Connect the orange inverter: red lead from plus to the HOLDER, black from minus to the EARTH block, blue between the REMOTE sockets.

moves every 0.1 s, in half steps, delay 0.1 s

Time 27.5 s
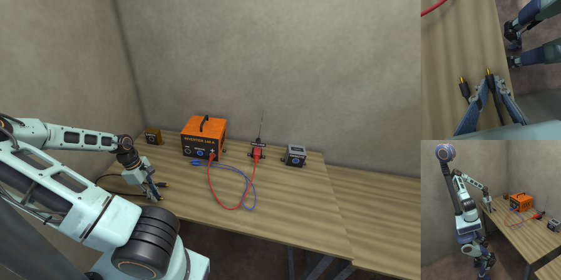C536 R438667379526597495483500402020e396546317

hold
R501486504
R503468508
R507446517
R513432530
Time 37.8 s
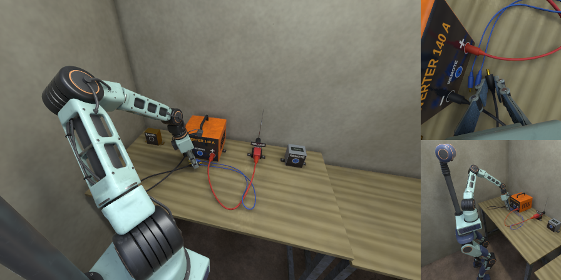C536 R477656422524597509535500406019e423540352

R402480544498464501500e477502484
R400494545499462503500e484506494
R400498548499462503500
R399496546499462503500
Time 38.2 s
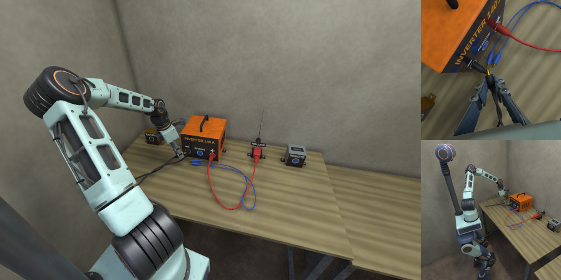C536 R456650431521597515559499419019e419540348

R396496546499462503500
R399498546499462503500
R400500548499462503500
R401502550499462503500
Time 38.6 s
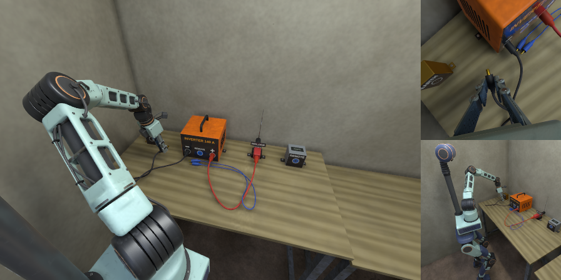C536 R434649441516597519580499440019e416543349

R406510551499464503500e489540527
R416520554501466502500
R432532553501472502500
R453538548501480502500
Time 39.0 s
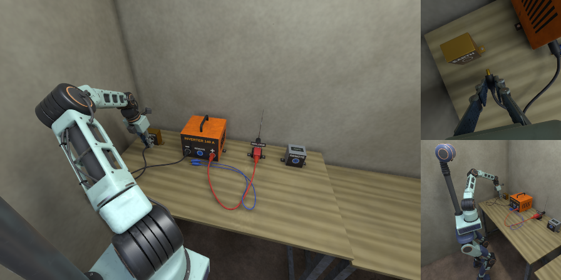C536 R413652452510597521593499464019e414552356

R476532536502488503500
R490520521502494503500
R497508509
hold
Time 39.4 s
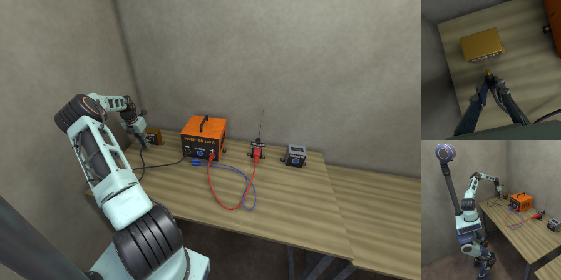C536 R407658460506597523597499475019e415561363

hold
hold
R508496509498502501500
R516494516497502502500
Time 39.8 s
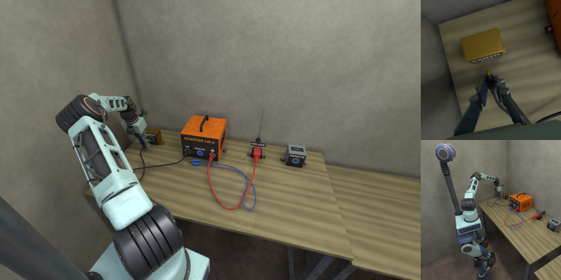C536 R407658460506597523597500475019e415561363

R515498519
R507500517
R503500515
R503500512
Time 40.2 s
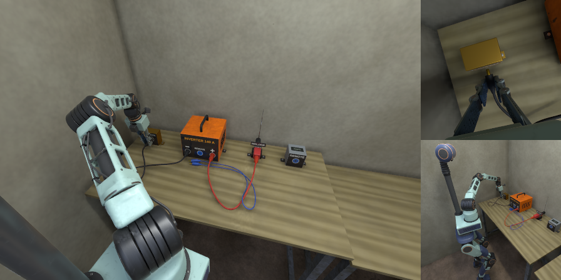C536 R409658464505598521597500474019e418564366

R506500516502500499500
R504498517
R505498518
R507498522504500499500
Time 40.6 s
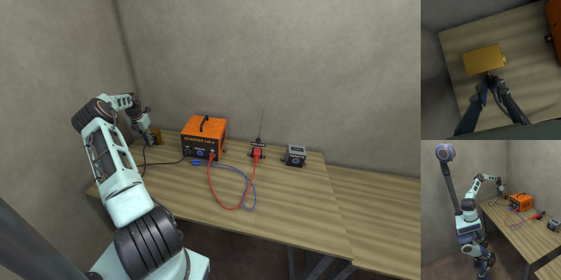C536 R410658467506598521597499475019e420566369

R508498523
R508496526
R508496526
hold
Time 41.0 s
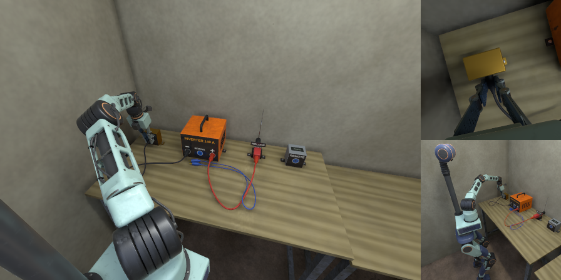C536 R410658469506598521597499475019e421569371

R507496517507500500500
hold
hold
R503498512503502501500
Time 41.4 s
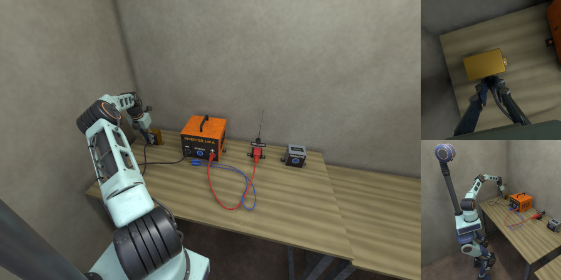C536 R410658469506597522597500475019e421569371

R502498506501502502500
R500500500
R498500497500500500500
R499500496
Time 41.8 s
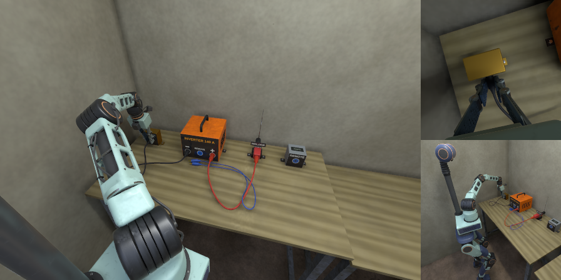C536 R410658469506597522597500475019e421568370

hold
hold
R499500498497502499513
R500500500
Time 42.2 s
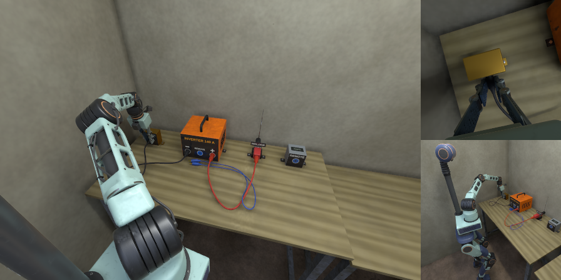C536 R410658469506597522597500475020e421568370

R500498500500500500500
R500496500
R498486497
R498474494
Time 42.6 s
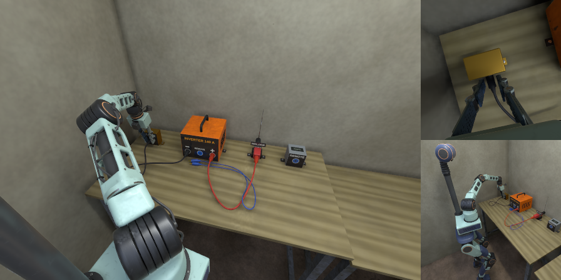C536 R410657469506598521597500475033e421568370

R496454486
R495448482
R497464488
hold
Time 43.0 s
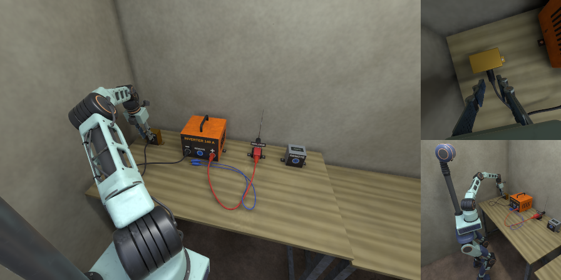C536 R409648466506597522597500475033e421562367

hold
hold
R512500489500500500493
R530500477498502501500e498474482
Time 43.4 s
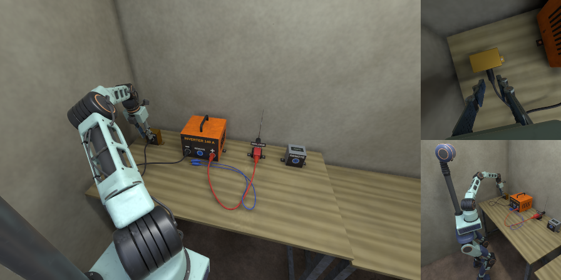C536 R410647466506598521597500475033e421561367

R555496460
R575498447497502499500
R587496439497504499500
R589498438496504501500
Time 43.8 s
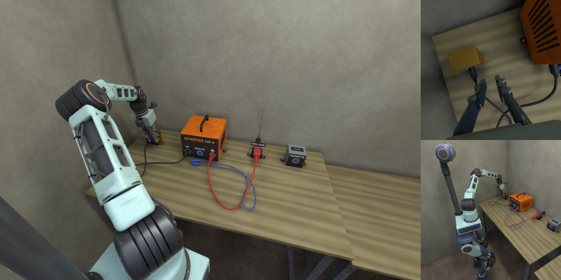C536 R423647456506598520596500473026e422551361

R592500436496504501500
R591500434496504501500e530452473
R591498434496504501500e529456475
R592498436494504499500
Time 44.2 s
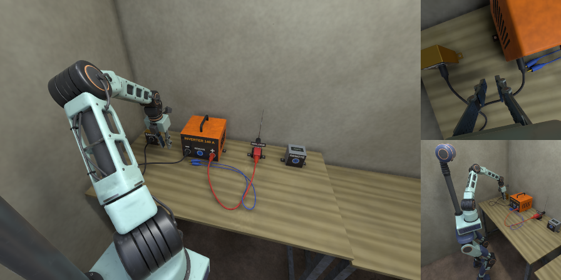C536 R446647440505598518595501470026e431535353

R590498437
R590500437496504501500
R589498435496504501500
R589500435496504501500
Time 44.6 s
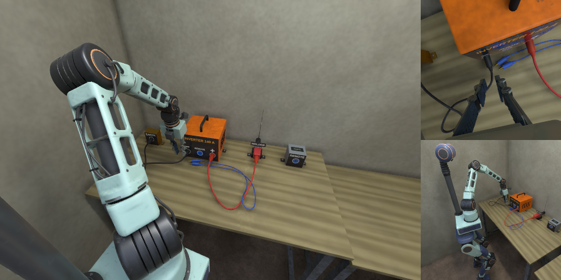C536 R463647428505599515595501468026e438529349

R589498435496504501500
R590498437e538480484
R590500437496504498500e536484485
R589500435494504499500e540484488
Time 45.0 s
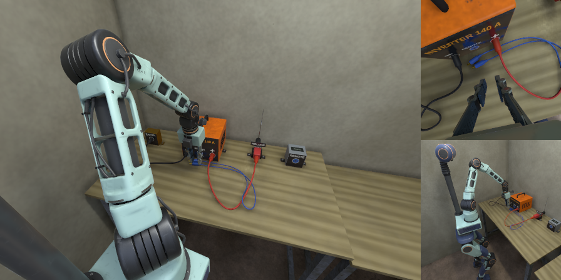C536 R483647414504599514594500466026e449522345

R590498437496504501500e544486490
R590498437496504501500e544488490
R592500436496504501500e543492493
R592500436496504501500e543494495
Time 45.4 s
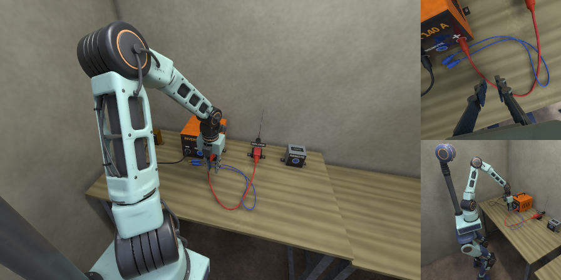C536 R503647400504599511593500463026e458519342

R587502436e542496498
R587504436497504499500e542500501
R587508439496504501500e544506509
R587514439496504501500e546510515
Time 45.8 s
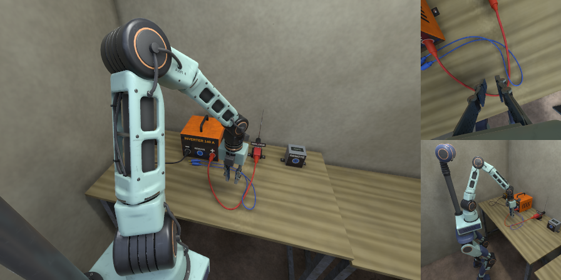C536 R523647386504600509592500461026e468518341

R579522445e547514519
R569528452497502499500
R552530463
R535530474
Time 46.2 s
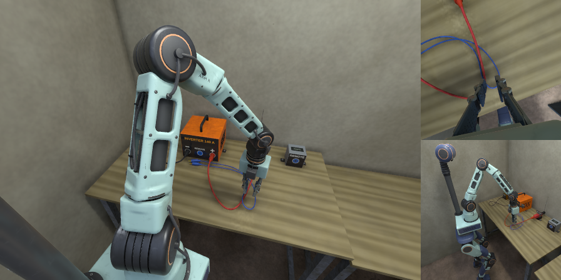C536 R540652374503600507591500459026e479521345

R519522485500502500500
R512514492
R505506497
hold
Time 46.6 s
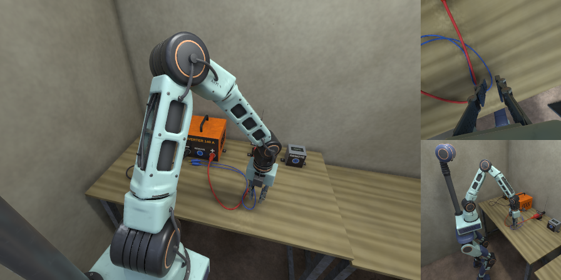C536 R544657371503600506591500458026e485523347

hold
hold
R500516500
R500530500
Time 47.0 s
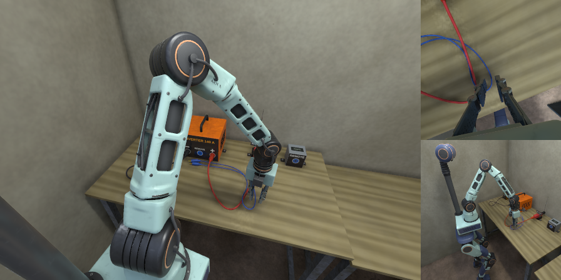C536 R544657371503600507591500458026e485523347

R500538500
R499538498
R499530498
R500520500
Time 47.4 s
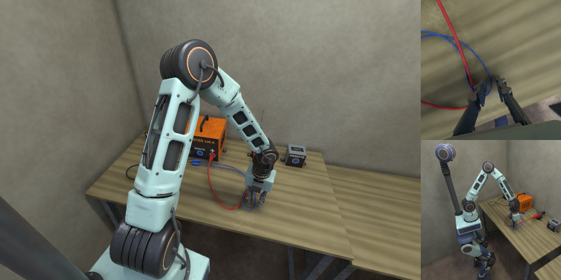C536 R544665371503600506591500458026e489527351

R500508500
hold
R500500500
R500500500499500498474
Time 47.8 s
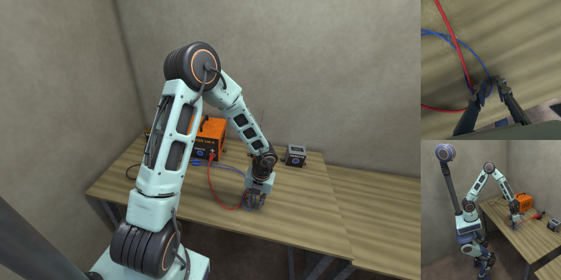C536 R544667371503600506591500458026e491528352

hold
hold
hold
hold
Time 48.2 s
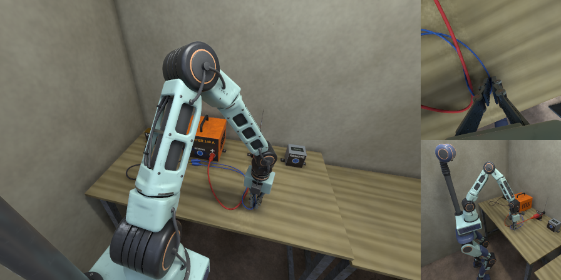C536 R544667371504600506591499458004e490528352

hold
hold
hold
R511498498
R526496495500498500500
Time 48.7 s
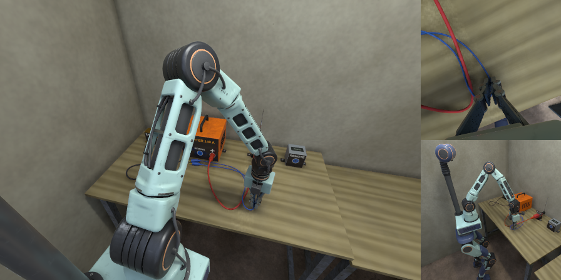C536 R544667371504600506591499458003e490528352

R553496486501494502500e531514503
R580498480501490502500e548522504
R594500475500486500500e561526498
R594500475499484498500
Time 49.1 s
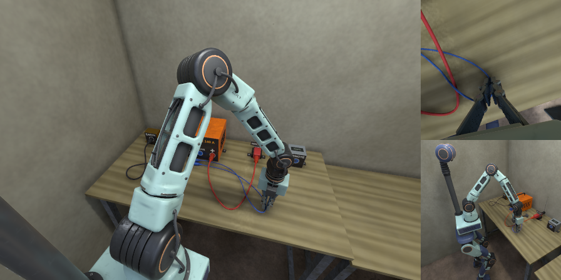C536 R558666368502600506593500464003e497531353

R594500475502484499500
R595500477502486499500
R595500477502486499500
R597500476499484498500
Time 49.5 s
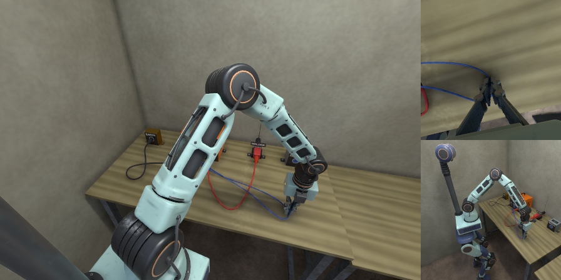C536 R579666363501600507597500475003e511537350

R596500474499486498500e558544490
R596500474502486499500e559546487
R591500478502488499500
R582500479501492497500
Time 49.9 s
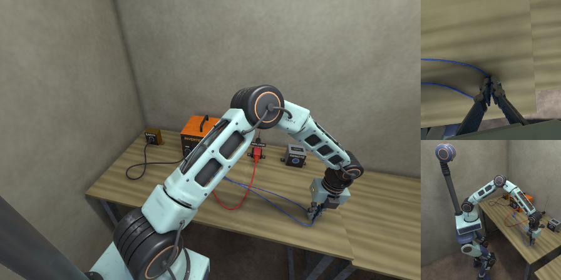C536 R600666357500600507599501486003e525547348

R564500484
R545500489
R526500495
R513502498500500500500
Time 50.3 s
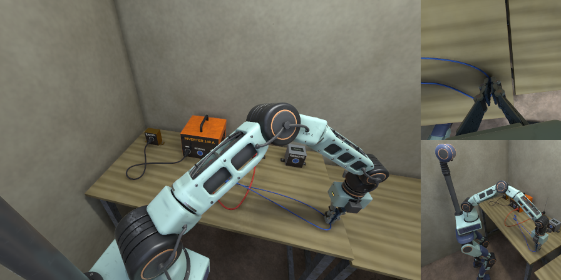C536 R613666354501600506599500489003e534555344

R504500499
R502500499
hold
hold
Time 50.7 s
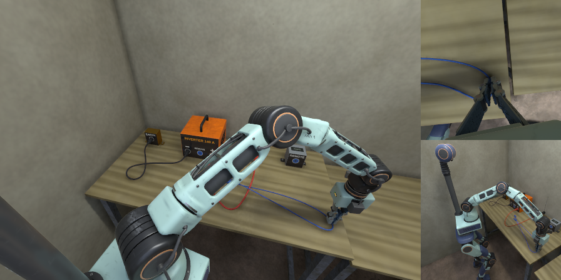C536 R614666354501600506599500489003e536557343

hold
R500500500500500500525
hold
hold
